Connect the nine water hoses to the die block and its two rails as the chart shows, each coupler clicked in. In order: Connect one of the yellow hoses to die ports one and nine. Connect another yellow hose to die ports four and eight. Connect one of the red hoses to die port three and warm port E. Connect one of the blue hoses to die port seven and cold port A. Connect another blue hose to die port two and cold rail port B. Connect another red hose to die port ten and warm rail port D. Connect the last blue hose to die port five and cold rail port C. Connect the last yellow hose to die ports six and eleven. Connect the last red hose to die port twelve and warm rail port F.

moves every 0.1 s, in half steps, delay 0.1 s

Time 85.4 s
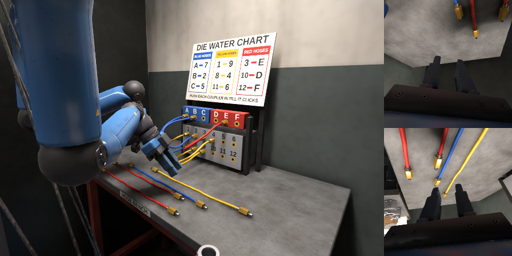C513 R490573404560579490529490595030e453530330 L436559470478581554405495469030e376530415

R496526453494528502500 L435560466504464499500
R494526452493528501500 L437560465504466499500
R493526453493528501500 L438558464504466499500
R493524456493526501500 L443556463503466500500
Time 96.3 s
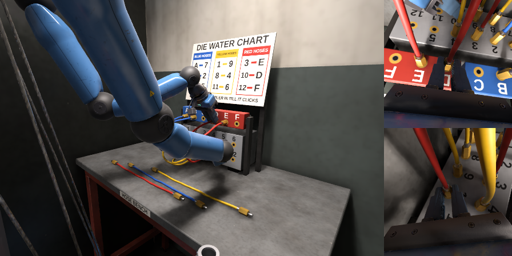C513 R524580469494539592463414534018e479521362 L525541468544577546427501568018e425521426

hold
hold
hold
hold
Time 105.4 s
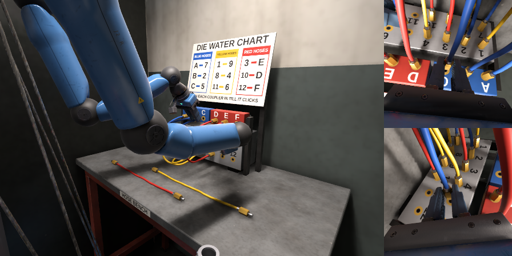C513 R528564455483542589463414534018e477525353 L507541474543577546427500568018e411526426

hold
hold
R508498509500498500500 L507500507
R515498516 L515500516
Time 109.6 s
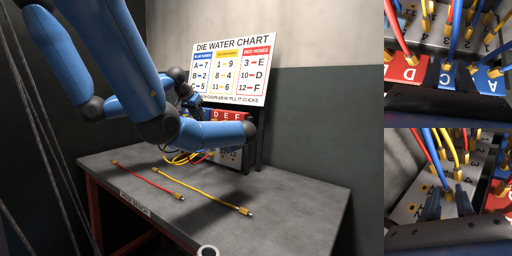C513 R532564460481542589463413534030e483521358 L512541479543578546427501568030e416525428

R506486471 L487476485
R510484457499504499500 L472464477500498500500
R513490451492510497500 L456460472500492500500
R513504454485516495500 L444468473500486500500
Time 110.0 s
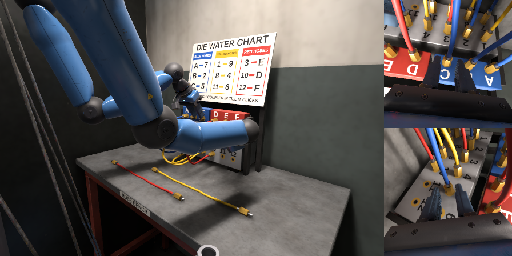C513 R534562454483543589463414535030e481523355 L509537476543578546426501568030e415525427

R511516461481522493500 L433482476499482501500
R510524467479526492500 L429494480497480500500
R510526469478528493500 L427504482497478500500
R509526468478528493500 L429510483496476501500
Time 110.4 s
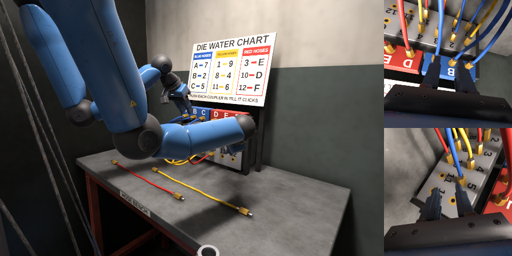C513 R537565445499556583466422552030e473527349 L495532470537578550419501558030e407528424

R506526468476528492500 L429514483497478503500
R503526468476526492500 L430518482499478501500
R502526466476526492500 L430520482497478500500
R501526465478528490500 L429522483496478501500
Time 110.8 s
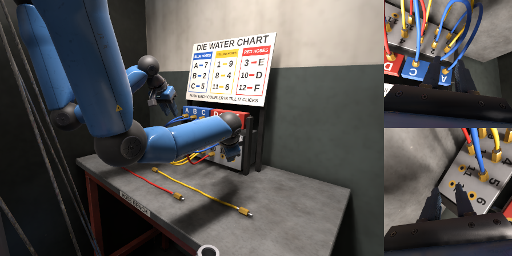C513 R538571438519569570475434571030e466529345 L479535467528579554410502543030e396530420

R501524465478528490500 L429524483497476503500
R499522463476528492500 L429528483499476501500
R498522462478528493500 L430530485499478501500
R494520460478528493500 L430530485496478501500
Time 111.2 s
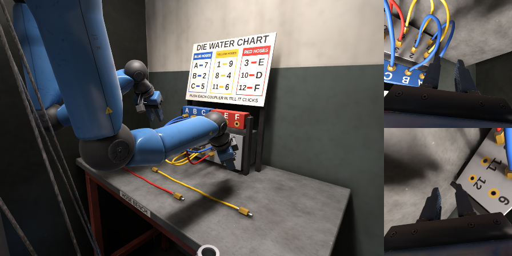C513 R538576430537578551488449585030e461529342 L463540463518580557404503527030e383530417

R493518458476526492500 L429530483496478501500
R493516458476526492500 L430532482499478501500
R490514458476528492500 L430532482499476501500
R487514458476528492500 L429534483496476501500
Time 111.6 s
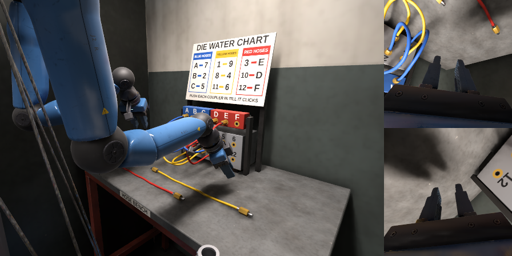C513 R537581420551582525506467594030e458530341 L446548458506582557400502508030e366528416

R484512458478528490500 L430534482496478501500
R484508458478528490500 L429534480499478501500
R481508458478528493500 L429534480499478501500
R480506459478528493500 L430534479497478500500
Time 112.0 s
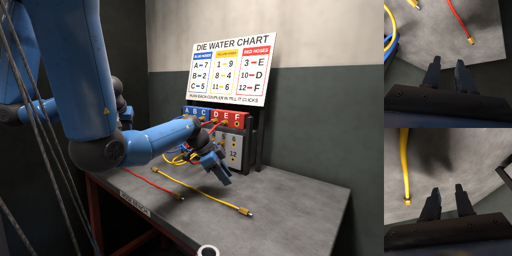C513 R534583411559581503522481596030e458530342 L432555455497583556400502492030e356525415

R477504459476526492500 L433534479497478500500
R477500462479524492500 L437530481497478503500
R479500468482522492500 L446526484497480503500
R484500476486518494500 L458522486499486501500
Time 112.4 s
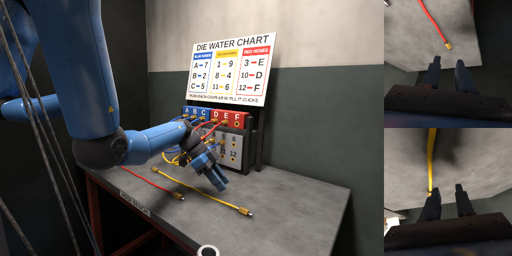C513 R529584402562575478540494591030e458530344 L417562450488584553403501476030e345520417

R488498484490512498500 L471514491500490500500
R494498490494508500500 L485508495
hold
L499500499
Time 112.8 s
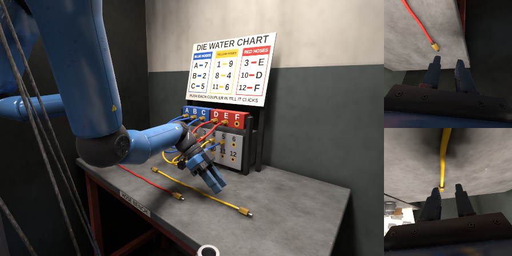C513 R526583398561571465549500587030e458529346 L410566448483584552405501468030e340518418

hold
hold
B502500495
B506501481
B512503464
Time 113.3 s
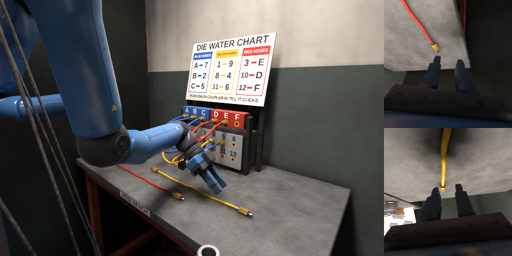C513 R527583396561571464552500585030e459529346 L412566449485584552405501470030e342518421

L504500502499500501500 B516504452
B518504447
B516503451
B512503464
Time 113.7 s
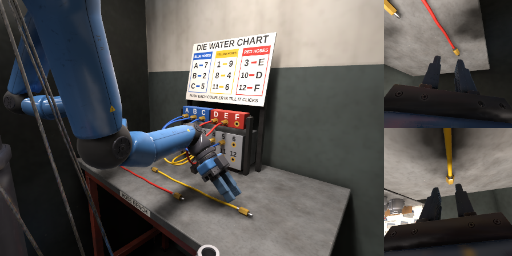C513 R535584385555571456563500578030e460529344 L429566452491584553401500483030e353518431

B505501482
R494496495
hold
hold
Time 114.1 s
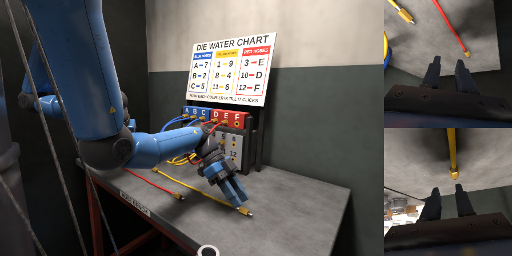C513 R538584379553571453567500575030e461529343 L434566452494584554401500488030e360518437

hold
hold
R503502502
hold
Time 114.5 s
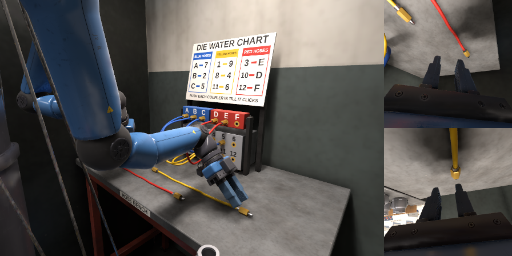C513 R538584380553571453566500575030e461529343 L434566452494584554401500488030e359518437

hold
hold
R500498503 L514512498500494500500
R504500505 L532526497498486499500
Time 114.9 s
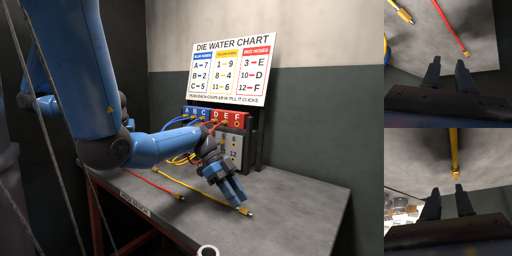C513 R537584379553571453566500575030e461529343 L434566452494584554401500488030e359518437

R505502506 L549538494497478498500
R507500508 L560546492496472499500
R507498508 L566550491497468500500
R507498508 L568550493498468499500
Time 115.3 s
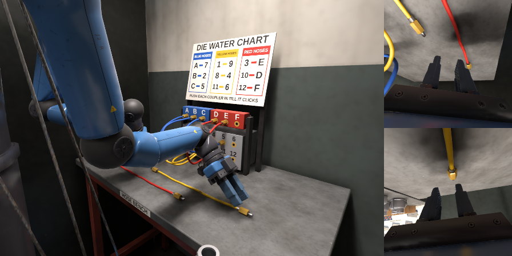C513 R538584381553571453566500575030e461529344 L446575451485585550405501469030e373524432

R506498509 L563542502498468499500
R504500508 L556532509498468499500
R502500507 L544518515500474500500
R504498505 L530506520502478501500
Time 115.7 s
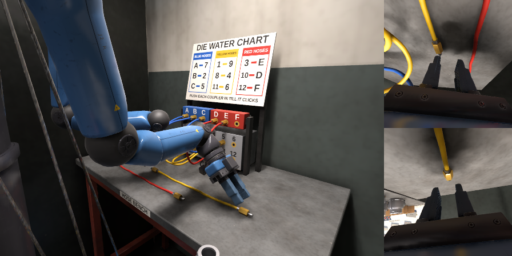C513 R539584383553571453566500575030e463528346 L459584452473586544415500447030e393530428

R502498504 L519500519502484501500
L510498513502490501500
L504498505
R500500500
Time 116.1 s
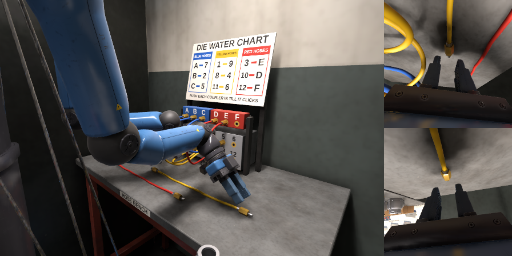C513 R540583383553571453566500575030e463528347 L463584455467585542421500438030e402530427

hold
hold
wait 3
R499498502
hold
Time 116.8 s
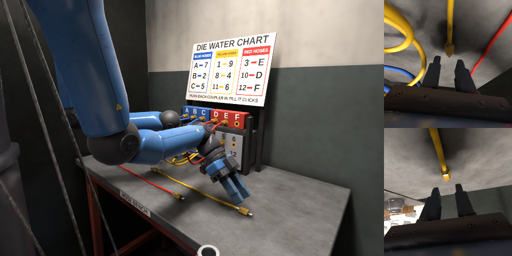C513 R540583384553571453566500575030e463528347 L463584455467585542421500438030e402530427

hold
R500500500
hold
R500508500500502500500 L503508500500498500500
R503524500500504500500 L506522499
R503532500 L506532499500498500500
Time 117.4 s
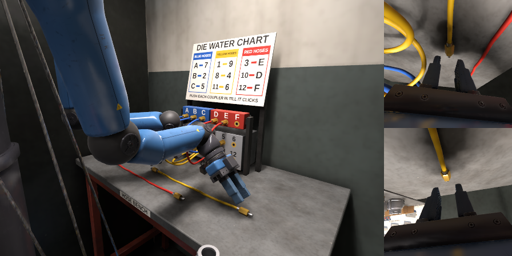C513 R540584384552571453567500574030e464528347 L463585455467585542422500438030e403530427

R501532498 L504532498
R500526500 L501526498
R500518500 L500518500
R500510500 L498510499
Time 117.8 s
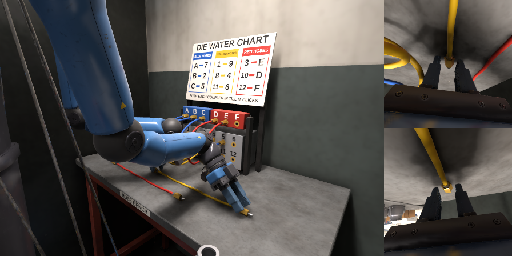C513 R540591384552571452568500573030e465528349 L464592455467584542422500437030e404530428

hold
hold
R498500499500500500470 L500500500500498500470
hold
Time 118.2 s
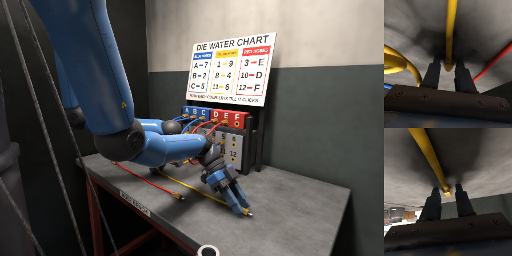C513 R540592384552571452568500574030e465527349 L464593455467585542422500437030e404530428

hold
hold
hold
hold
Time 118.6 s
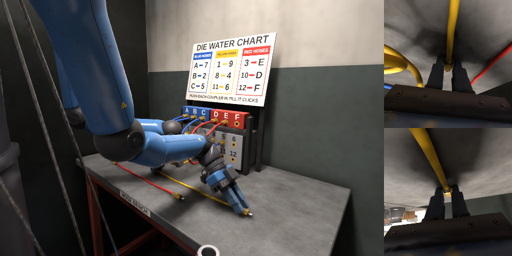C513 R540592384552571452568500574018e465527349 L464593455466585541423500437019e405530428

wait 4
L499500502
hold
hold
R500480500 L499480502
R502462501 L498462499500502500500
R504460508503496500500 L497462483498506496500
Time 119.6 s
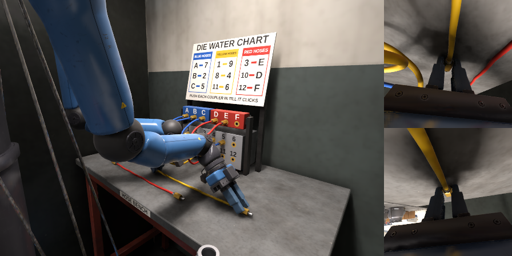C513 R540591384552571452568500574018e465528349 L464591455466585541423500437018e404530428

R507466515507490498500 L499472467499510492500
R510474527513482500500 L507476460500516490500
R514480538517476500500 L515476459499520492500
R516484546522474501500 L521478461498522493500
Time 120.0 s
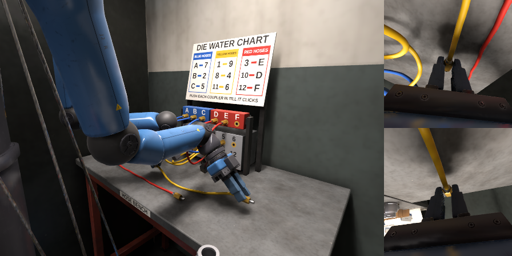C513 R542583387555573460562496578018e463528346 L464584449474586543418504443018e399530428

R513492549523472499500 L525482466499520494500
R510496550523470499500 L527484470501518496500
R509496552524470501500 L527484473500518497500
R506498552524470501500 L528486476498518499500
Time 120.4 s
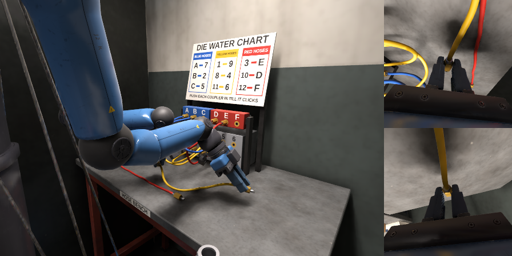C513 R545581398561578485544482588018e461529343 L469580441485587546410508457018e399530428

R504498552524470501500 L528486476498518499500
R501498553524470501500 L528486479500518500500
R499498552524470501500 L529486481502518501500
R495498551523472499500 L529488481502518501500
